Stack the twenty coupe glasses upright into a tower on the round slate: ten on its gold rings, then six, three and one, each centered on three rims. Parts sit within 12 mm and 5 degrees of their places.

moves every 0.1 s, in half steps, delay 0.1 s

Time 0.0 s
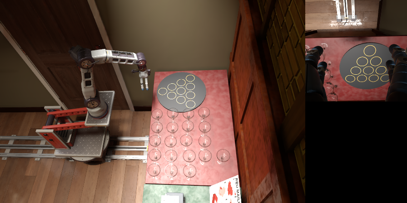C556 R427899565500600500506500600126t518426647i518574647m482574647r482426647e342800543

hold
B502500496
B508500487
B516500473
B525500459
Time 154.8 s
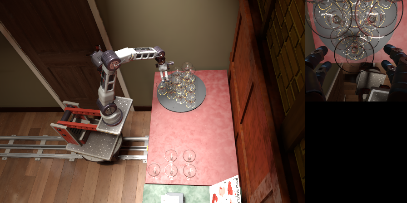C556 R467903583514599499496500400111t518436647i518563647m482563647r482437647e384805538

R521482404500486500500
R523500385501484502500
R523506382500484500500
R526510382500482500500
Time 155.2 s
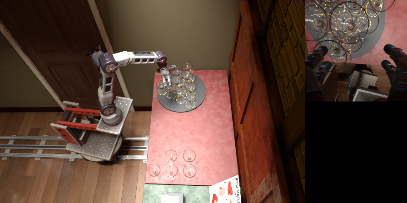C556 R470899564514599501506501400111t518436647i518563647m482563647r482437647e381803531

R526512382499482498500
R525516383500482500500
R525518383498480501500
R525522383498480501500
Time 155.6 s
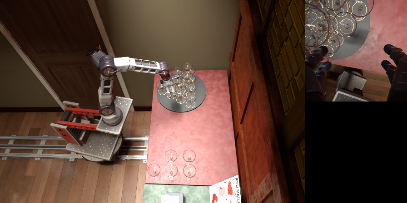C556 R476902540514599504518501402111t518436647i518563647m482563647r482437647e382802524

R525524383499480498500
R524526386499480498500
R524530386499478498500
R524530386499478498500
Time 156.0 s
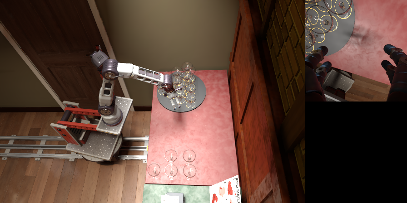C556 R481907517513599505533501405111t518436647i518563647m482563647r482437647e387804517

R523530385500478500500
R524528386498480501500
R526530385497480500500
R524530386499480498500
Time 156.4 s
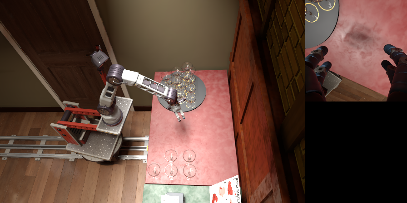C556 R485913494512599507546501411111t518436647i518563647m482563647r482437647e395807509

R524530386500480500500
R524530386500480500500
R524530386499480498500
R524530386499480498500
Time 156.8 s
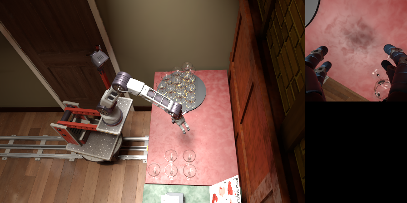C556 R490918474511599509557501418111t518436647i518563647m482563647r482437647e404814498

R524530386499482498500
R524532386498482501500
R524530386498482501500
R526530388500484500500
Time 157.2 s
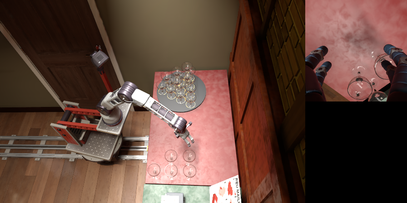C556 R495924448510599510569501428111t518436647i518563647m482563647r482437647e412823485

R523528390499486498500
R519524405499488498500
R516520426499492498500
R511514450499496498500
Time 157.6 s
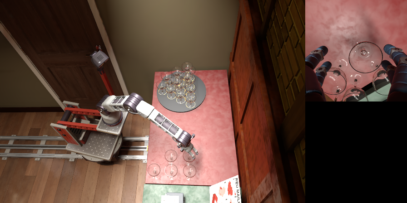C556 R499930427509599511576500435111t518436647i518563647m482563647r482437647e419836472

R508510468
R503504485500498500500
hold
hold
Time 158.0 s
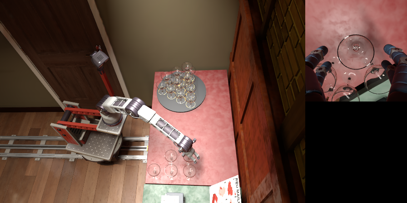C556 R501931421509599511577500436111t518436647i518563647m482563647r482437647e422842467

hold
R501512502t500505500i500498500m500497500r500504500
R502524503t500509500i500494500m500494500r500507500
R502534503t500512500i500491500m500491500r500510500
R501532502t500509500i500489500m500489500r500511500
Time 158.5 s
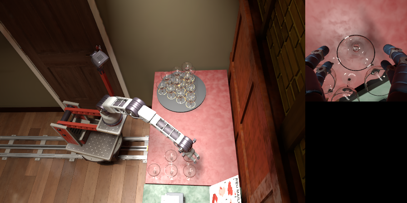C556 R501934422509599511577500436105t518441647i518561647m482561647r482440647e422843467

R500526500t500506500i500489500m500489500r500512500
R500518500t500504500i500489500m500488500r500512500
R500510500t500504500i500489500m500489500r500505500
Rt500506500i500496500m500495500r500505500
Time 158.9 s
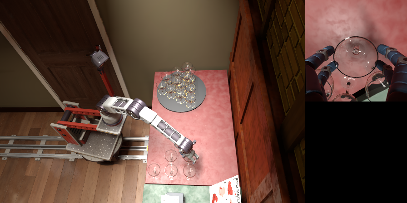C556 R501939422509599511577500436082t518450647i518548647m482548647r482453646e423845466

Rt500507500i500496500m500500499r500499500
Rt500498500m500497500r500503500
Rt500501500i500489499m500489499r500510500
Rt500506500i500483498m500482499r500517499
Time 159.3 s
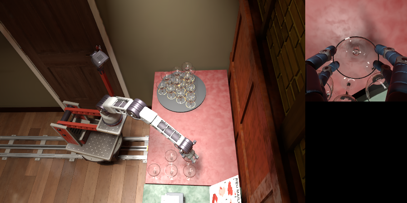C556 R501939422509599511577500436076t518452647i518544647m482544646r482455646e423845466

Rt500510500i500482498m500481498r500519498
R500494500i500484498m500484498
R500482500r500520498
R501462504
R500444513500496500500m500484498
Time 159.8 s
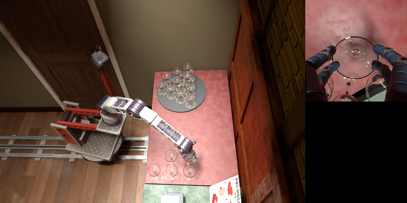C556 R501938422509599511577500436073t519453647i518542647m482542646r482455646e423845466

R501436537500492500500
R503440572500484500500
R506448600500480500500
R505454609500476500500
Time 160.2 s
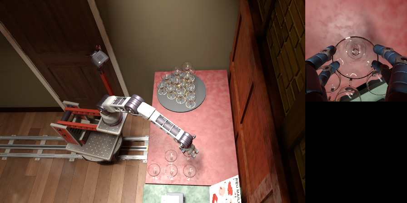C556 R501928427509599511579500439073t519453647i518542647m482542646r482455647e421838472

R505458609500474500500
R506462610500472500500
R506462613501472502500
R504462612501470502500
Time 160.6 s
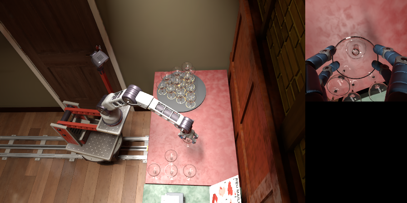C556 R502919451507599512589499455073t519453647i518542647m482542646r482455647e418828484

R504462612501468502500
R506462610500468500500
R506464610500468500500
R504464612502468499500
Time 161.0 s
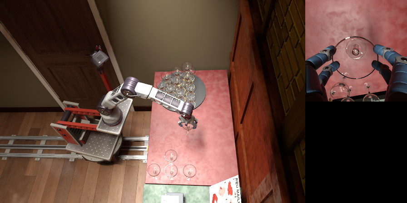C556 R503912471504599513596500473073t519453647i518542647m482542646r482455647e416823495

R506464610503466500500
R506464610501466502500
R506468613500468500500
R505472616500470500500
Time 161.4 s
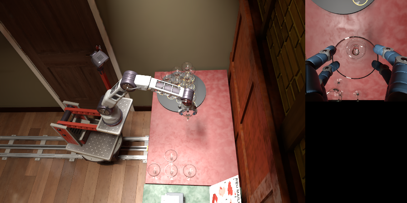C556 R504904496500599514600500499073t519453647i518542647m482542646r482455647e415819505

R505482616501470502500
R507492615501470502500
R505498616502470499500
R505502616502472499500
